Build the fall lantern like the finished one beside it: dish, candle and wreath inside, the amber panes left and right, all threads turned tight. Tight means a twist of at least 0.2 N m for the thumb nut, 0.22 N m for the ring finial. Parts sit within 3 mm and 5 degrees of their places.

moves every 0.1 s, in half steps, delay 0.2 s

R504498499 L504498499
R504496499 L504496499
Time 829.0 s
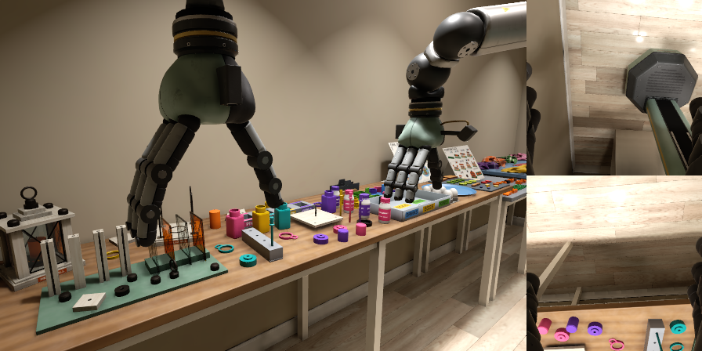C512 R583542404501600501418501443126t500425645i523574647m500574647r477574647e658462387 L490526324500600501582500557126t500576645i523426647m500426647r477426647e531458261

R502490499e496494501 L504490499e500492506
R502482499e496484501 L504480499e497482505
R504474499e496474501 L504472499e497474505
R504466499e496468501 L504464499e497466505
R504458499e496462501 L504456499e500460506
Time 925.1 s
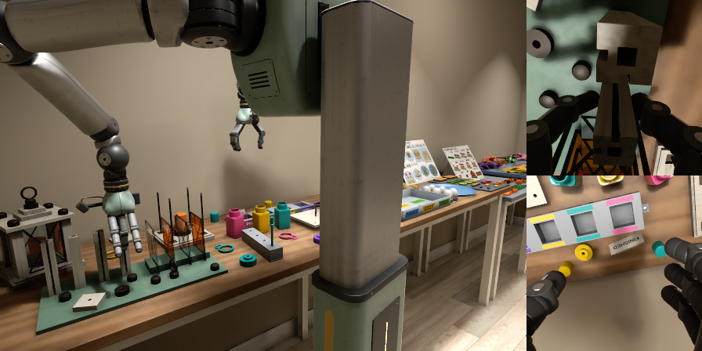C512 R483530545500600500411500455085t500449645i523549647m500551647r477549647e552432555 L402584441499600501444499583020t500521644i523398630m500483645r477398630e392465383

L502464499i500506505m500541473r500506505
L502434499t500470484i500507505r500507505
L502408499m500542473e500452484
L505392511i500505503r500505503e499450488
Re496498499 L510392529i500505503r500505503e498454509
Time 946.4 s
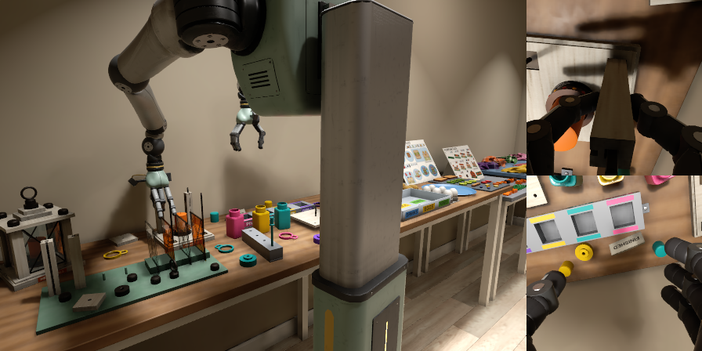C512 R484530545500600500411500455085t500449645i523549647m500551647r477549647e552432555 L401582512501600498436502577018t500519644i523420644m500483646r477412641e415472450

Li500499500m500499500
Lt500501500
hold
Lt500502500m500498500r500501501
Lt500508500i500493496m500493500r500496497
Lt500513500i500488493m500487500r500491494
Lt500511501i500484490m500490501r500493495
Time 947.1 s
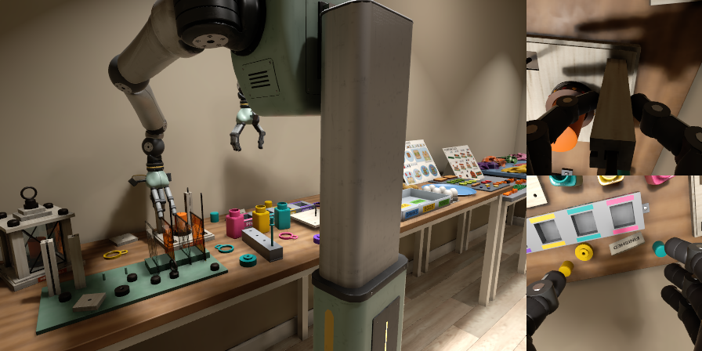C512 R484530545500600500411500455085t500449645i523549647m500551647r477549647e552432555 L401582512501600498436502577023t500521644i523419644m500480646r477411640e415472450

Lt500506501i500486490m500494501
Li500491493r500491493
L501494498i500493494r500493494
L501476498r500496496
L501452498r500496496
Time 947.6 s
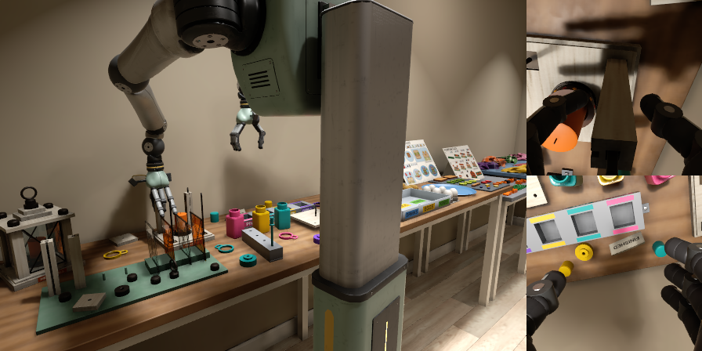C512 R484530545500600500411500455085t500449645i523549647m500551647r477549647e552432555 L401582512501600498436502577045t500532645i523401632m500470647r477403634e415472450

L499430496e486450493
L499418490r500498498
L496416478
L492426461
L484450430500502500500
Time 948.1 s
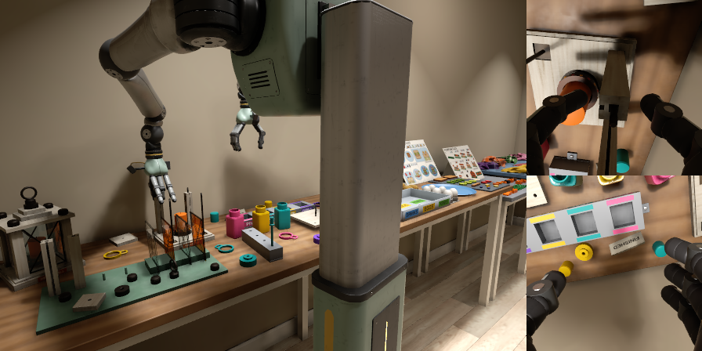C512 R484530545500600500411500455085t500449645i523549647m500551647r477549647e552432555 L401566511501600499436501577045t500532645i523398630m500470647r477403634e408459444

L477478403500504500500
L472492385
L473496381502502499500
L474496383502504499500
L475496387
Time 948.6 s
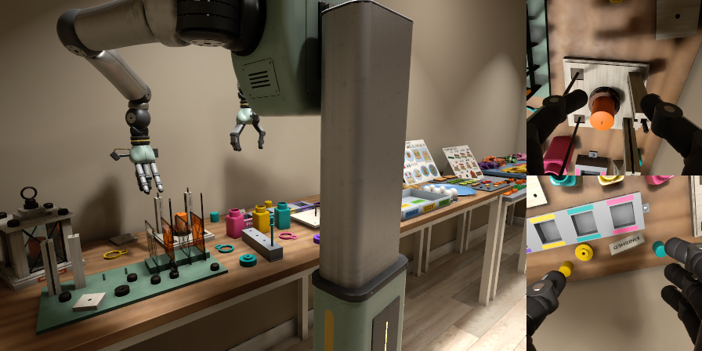C512 R483530545500600500411500455085t500449645i523549647m500551647r477549647e552432555 L395558489500600499438501578045t500532645i523398630m500470647r477404635e395452419

L475496387e483488401
L474498385500502500500
L475498387500504500500
L474500385500504500500
L475496389
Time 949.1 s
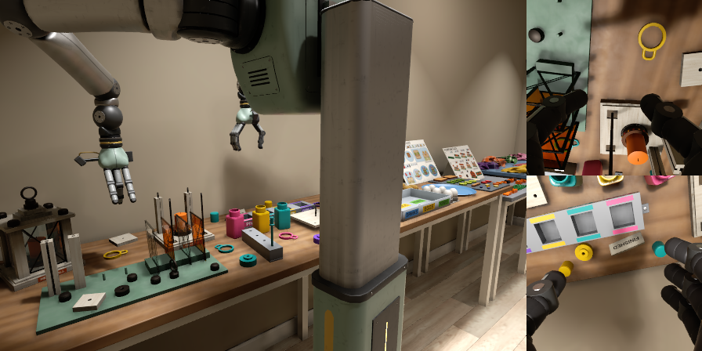C512 R483530545500600500411500455085t500449645i523549647m500551647r477549647e552432555 L388557458500600501440500580045t500532645i523398630m500470647r477404635e391450390

L477500388500502500500e518518396
L480510398498504501500
L482522416
L489530449
L496534478501500502500
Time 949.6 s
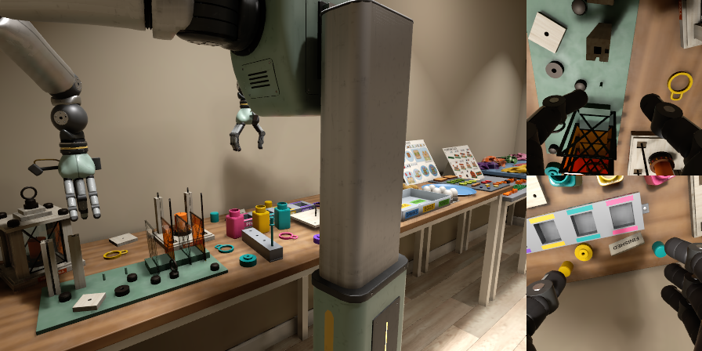C512 R483529545500600500411500455085t500449645i523549647m500551647r477549647e552432555 L381559429500600501443499582045t500532645i523398630m500470647r477404635e396454363

L501522496
hold
hold
hold
hold
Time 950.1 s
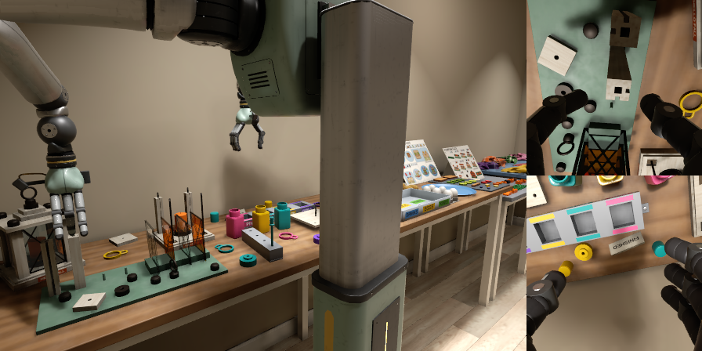C512 R483530545500600500411500455085t500449645i523549647m500551647r477549647e552432555 L379565425499600501443499582045t500532645i523398630m500470647r477404635e396456362

hold
L503498503
hold
hold
hold
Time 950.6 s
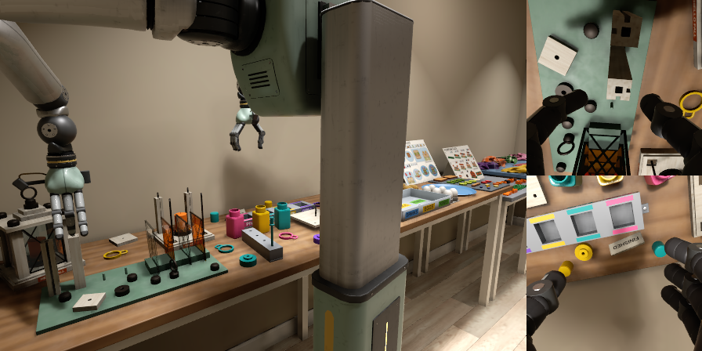C512 R483529545500600500411500455085t500449645i523549647m500551647r477549647e552432555 L379565425499600501443499582045t500532645i523398630m500470647r477404635e396456362

hold
L504514501
L502534501e494520518
L502544501500502500500e496526516
L502544501e493522522
L502544501
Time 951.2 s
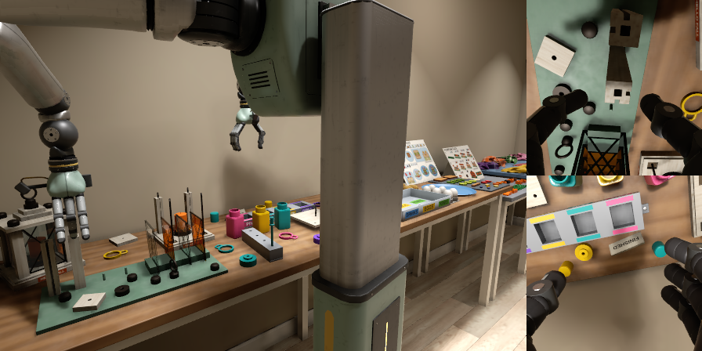C512 R483530545500600500411500455085t500449645i523549647m500551647r477549647e552433555 L380570425499600501443499582045t500532645i523398630m500470647r477404635e396459364

L502544499
L502540499500502500500
L502532499
L502518499
hold
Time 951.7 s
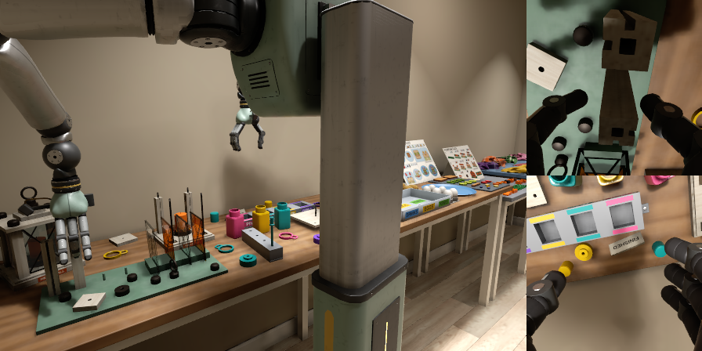C512 R483529545500600500411500455085t500449645i523549647m500551647r477549647e552432555 L379582426500600501444499583045t500532645i523398630m500470647r477404635e394463369

hold
L504498499
Lt500498500m500502500r500493494
Lt500495500m500506500
Lt500492500m500509500
Lt500489500m500511500
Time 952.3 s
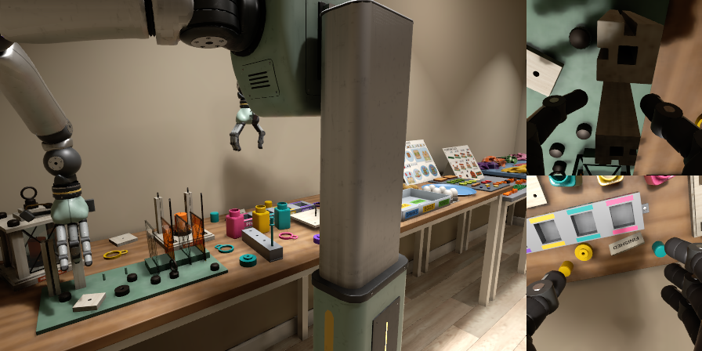C512 R483529545500600500411500455085t500449645i523549647m500551647r477549647e552432555 L379584426500600501444499583043t500531645i523398630m500470647r477403634e394464370

Lt500488500m500512500
Lt500496499m500506498
Lt500486495i500502501m500521491r500501501
Lt500476489i500505504m500536480r500504503
L502494499t500469484i500507506m500543472r500507505
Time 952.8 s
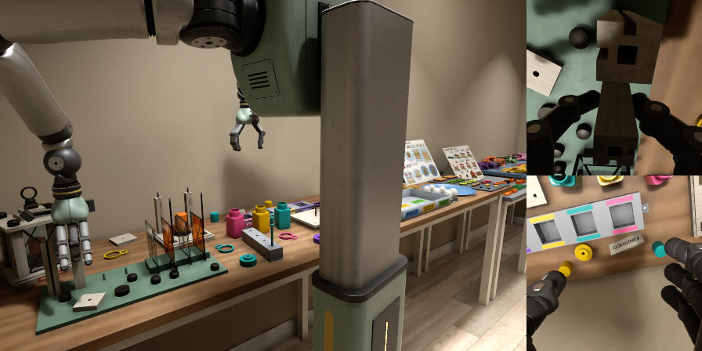C512 R483529545500600500411500455085t500449645i523549647m500551647r477549647e552432555 L379584426500600501444499583021t500521645i523398630m500482647r477399631e394464370

L502474499i500506505r500507506
L502452501i500505503m500542472r500506505
L502424501t500470484i500504503r500507504
L505404503i500503502r500507504
L514398515i500505503r500504503
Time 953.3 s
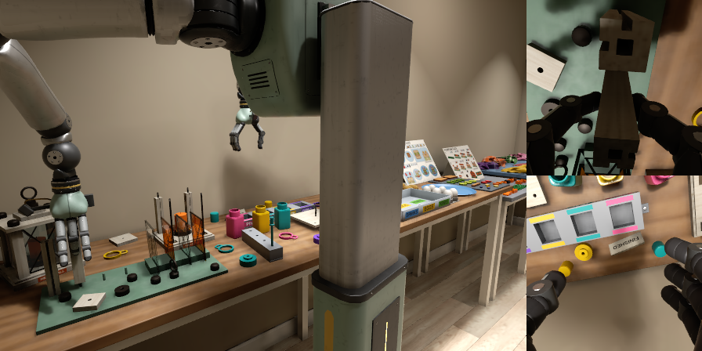C512 R483530545500600500411500455085t500449645i523549647m500551647r477549647e552432555 L379577426500600501444499583017t500519644i523409638m500484645r477407637e395461365

L526402535i500503502r500507504e498466507
L541426562500498500500
L555452583500496500500i500503501r500502501
L561466592498496499500i500502501r500502501
L564466595r500502501
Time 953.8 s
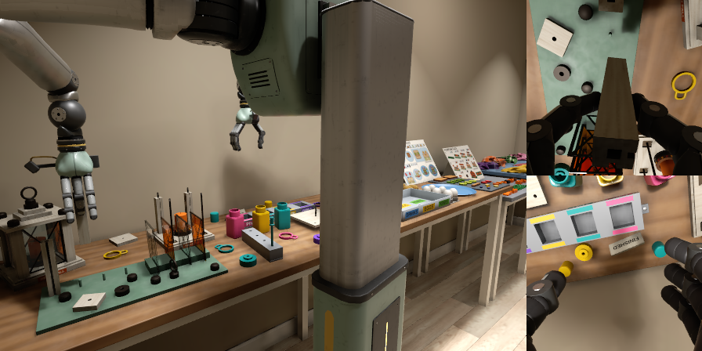C512 R483529545500600500411500455085t500449645i523549647m500551647r477549647e552432555 L385554435499600501443498582017t500519644i523412641m500484645r477418643e394454369

L564468593500498500500i500504502r500502501e486478597
L565468592502496499500e496468602
L563466591500496500500i500503502r500502500e501464605
L563466589500496500500i500503501e509462605
L562464593e518456609
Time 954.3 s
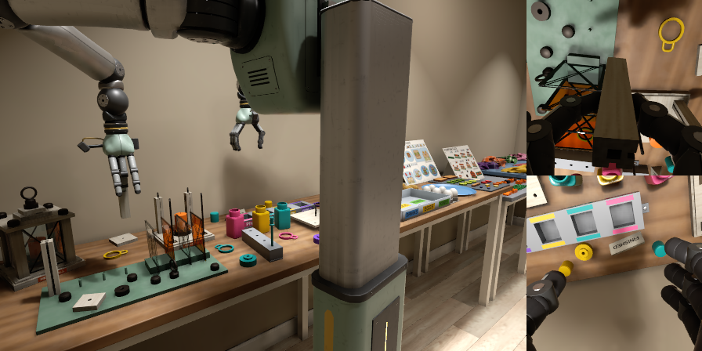C512 R483530545500600500411500455085t500449645i523549647m500551647r477549647e552433555 L402546460500600501440499580017t500519644i523418643m500484645r477418644e391447395

L561472590500498500500i500501500r500502501e523470604
L557476584500496500500i500502501e524486593
L552484573e526494582
L538492552
L523498531
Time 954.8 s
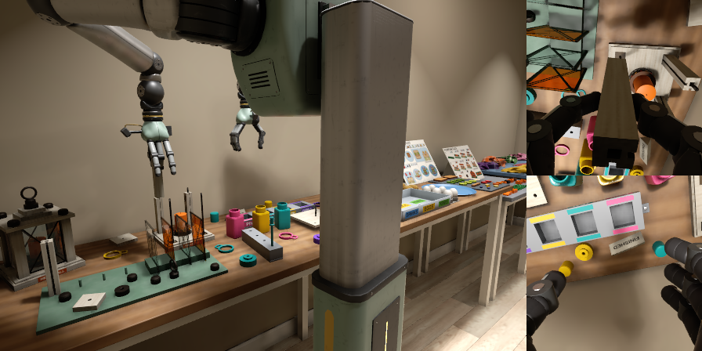C512 R483530545500600500411500455085t500449645i523549647m500551647r477549647e552432555 L418538484499600500438500578017t500519644i523420644m500484645r477422645e397440421

L512500515
L506500507502500499500
hold
L501498498
hold
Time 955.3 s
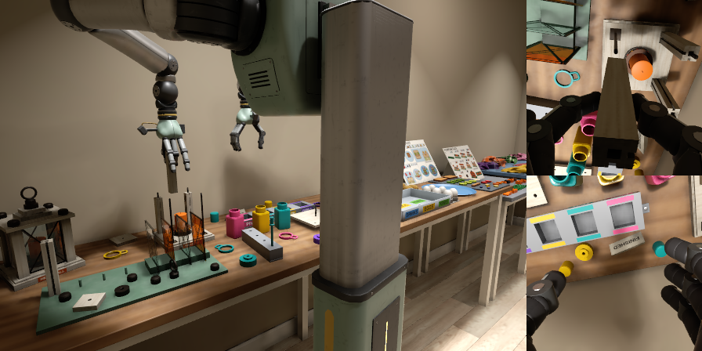C512 R484530545500600500411500455085t500449645i523549647m500551647r477549647e552432555 L423538491500600501438499578017t500519644i523422645m500484645r477422645e399440426

hold
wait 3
L499500496
hold
L501498496
hold
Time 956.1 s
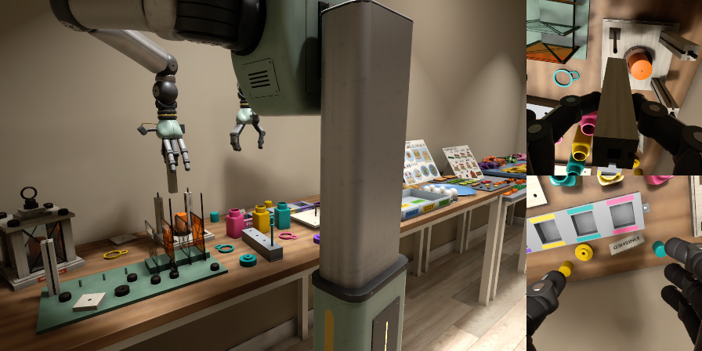C512 R483530545500600500411500455085t500449645i523549647m500551647r477549647e552432555 L422538491500600501438499578017t500519644i523422645m500484645r477422645e399440426

hold
L497504495498498501500
L491510490498496499500
L489514488498496499500
L489512488
L496510491
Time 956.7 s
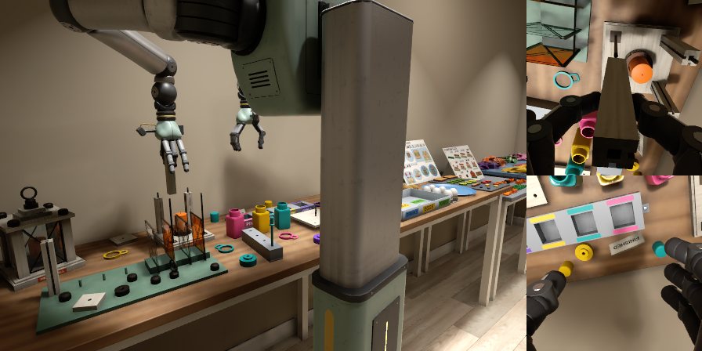C512 R484530545500600500411500455085t500449645i523549647m500551647r477549647e552432555 L421540490500600499436501577017t500519644i523422645m500484645r477422645e399441425

L500506494500498500500
L501506498
L502508499
L501510498
L501510498
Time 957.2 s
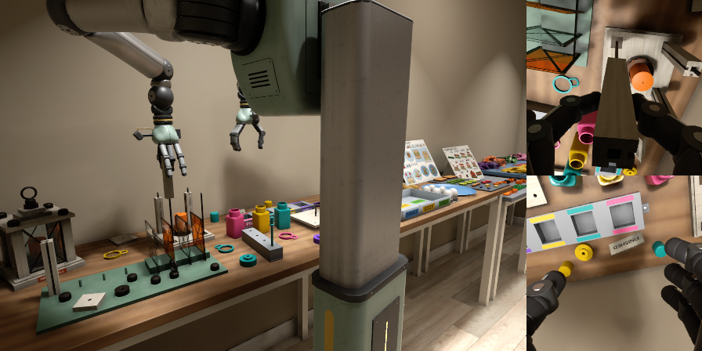C512 R483530545500600500411500455085t500449645i523549647m500551647r477549647e552432555 L420543489500600499435501576017t500519644i523422645m500484645r477422645e398443425

L501506498i500501500m500542473
hold
hold
L501506498
L501514498
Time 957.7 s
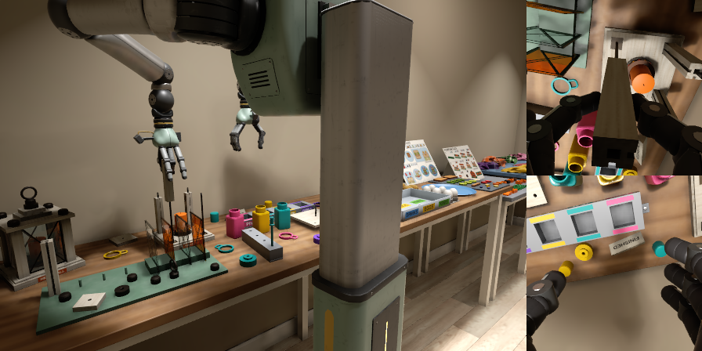C512 R483530545500600500411500455085t500449645i523549647m500551647r477549647e552432555 L420545489500600499435501576017t500519644i523423645m500484645r477422645e398444425

L501516498
L499514498
L501508498
hold
hold
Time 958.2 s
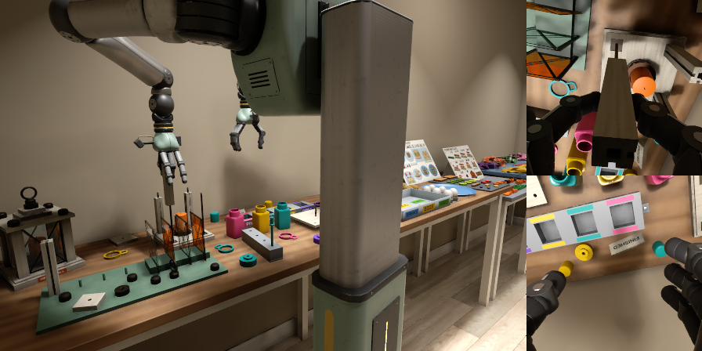C512 R483530545500600500411500455085t500449645i523549647m500551647r477549647e552432555 L420548489500600499435501576017t500519644i523423645m500484645r477422645e398446426

hold
L499516498
L499536498
L501552498
L501560498
L501566498e505536517
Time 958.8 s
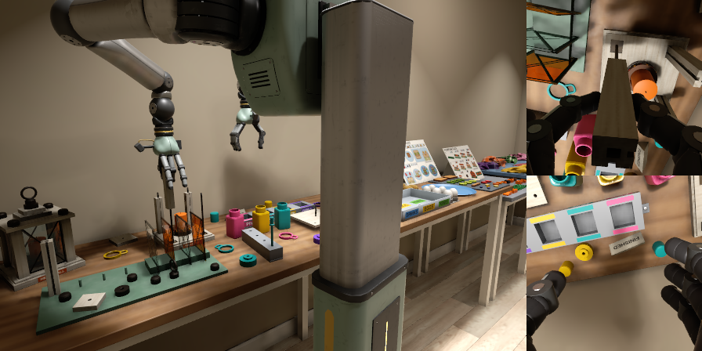C512 R484530545500600500411500455085t500449645i523549647m500551647r477549647e552432555 L420554489500600499435501576017t500519644i523423645m500484645r477422645e398451427

L501570498e509538518
L501570498
L501566498
L501558498
L501546498
